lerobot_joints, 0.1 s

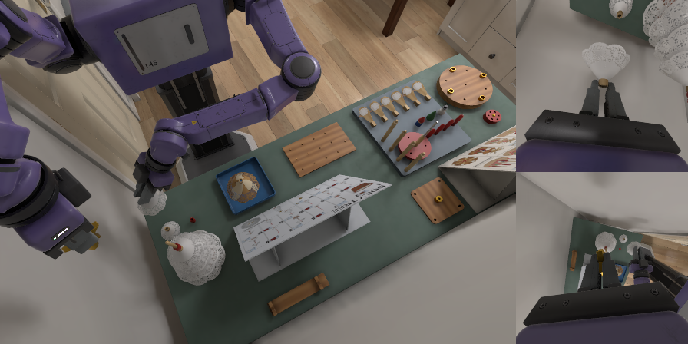R joints 143 -2 15 42 24 -122 -66, 601 -205 588, 9 -17 -98, -88 -47 0, 10. L joints 78 9 90 99 -101 -55 34, 418 -214 268, 17 -68 -71, 97 24 0, 15. Torso joints 815. Camera 768 14 973, -38 10 -92, 39 92 -6
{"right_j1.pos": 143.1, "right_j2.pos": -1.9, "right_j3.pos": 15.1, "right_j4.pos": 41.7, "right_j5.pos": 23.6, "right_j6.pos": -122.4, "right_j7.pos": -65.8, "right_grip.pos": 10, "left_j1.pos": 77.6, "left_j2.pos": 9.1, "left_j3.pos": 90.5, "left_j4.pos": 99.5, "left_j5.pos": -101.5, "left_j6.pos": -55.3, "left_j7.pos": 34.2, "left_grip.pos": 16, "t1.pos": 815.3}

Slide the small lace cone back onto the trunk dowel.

{"right_j1.pos": 143.1, "right_j2.pos": -1.9, "right_j3.pos": 15.1, "right_j4.pos": 41.5, "right_j5.pos": 23.7, "right_j6.pos": -122.6, "right_j7.pos": -65.8, "right_grip.pos": 0, "left_j1.pos": 83.6, "left_j2.pos": 9.2, "left_j3.pos": 93.8, "left_j4.pos": 98.3, "left_j5.pos": -98.7, "left_j6.pos": -61.5, "left_j7.pos": 44.2, "left_grip.pos": 0, "t1.pos": 815.0}
